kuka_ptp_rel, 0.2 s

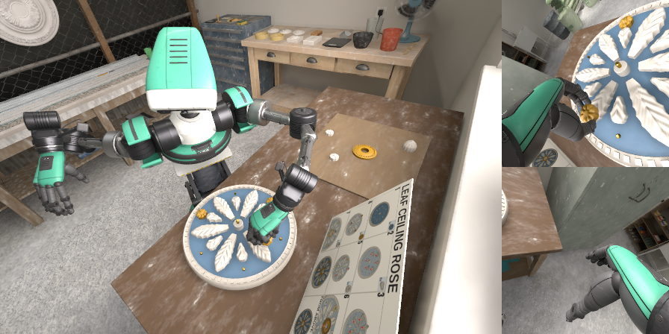R joints 112 129 -42 137 108 -95 33, 285 -414 1020, -2 2 -100, 93 -36 -2, 96, tips 15 -12 123, 21 106 124, 4 107 126, -12 107 121, -28 104 102. L joints 113 28 -84 71 119 -75 -63, 617 34 887, 13 -1 -99, 21 98 1, 28, tips 15 -26 124, 23 -69 125, 5 -69 125, -10 -43 56, -22 -41 51. Torso joints 108. Base. Camera 930 -107 1486, -68 27 -68, 45 89 -10

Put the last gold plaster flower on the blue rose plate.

R: PTP_REL {A1 -0.03, A2 -0.08, A3 0.13, A4 -0.08, A5 0.04, A6 -0.07, A7 0.03}
L: PTP_REL {A1 -0.02, A2 -9.90, A3 0.07, A4 -10.85, A5 0.73, A6 -1.64, A7 -4.33}
L: GRIP(13.6)
